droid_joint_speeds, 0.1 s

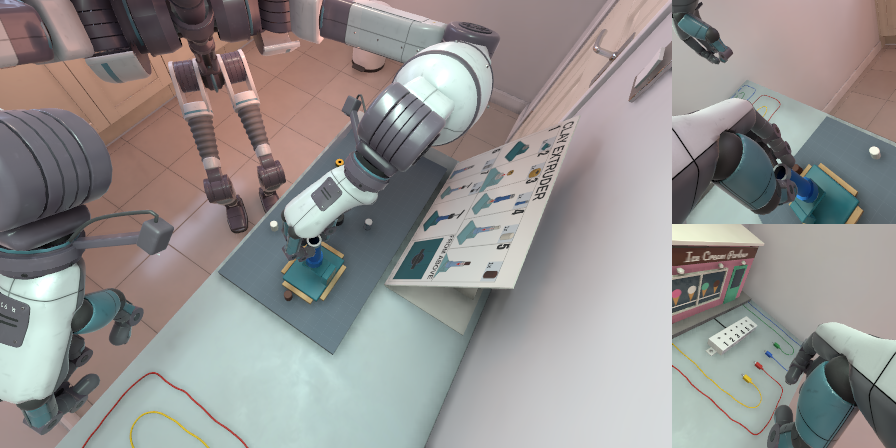R joints 158 38 -105 93 -103 97 -87, 834 -215 259, 0 0 -100, 73 -69 0, 18, tips 24 32 134, 26 85 135, 8 54 93. L joints 129 46 -73 101 107 -73 -22, 730 85 174, 2 1 -100, -22 98 0, 15, tips 21 -41 153, 33 -76 154, 8 -77 154. Torso joints 276. Camera 958 1 689, -42 22 -88, 36 93 6

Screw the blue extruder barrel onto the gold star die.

[0.00, 0.01, 0.00, 0.01, 0.00, 0.00, 0.00, 0.85, 0.000, 0.000, 0.000, 0.000, 0.000, 0.000, 0.000, 0.000, 0.000, -0.13, -0.45, 0.20, -0.68, 0.65, -1.01, -1.84, 0.99, 0.000, 0.000, 0.000, 0.000, 0.000, 0.000, 0.000, 0.000, 0.000, 0.000]
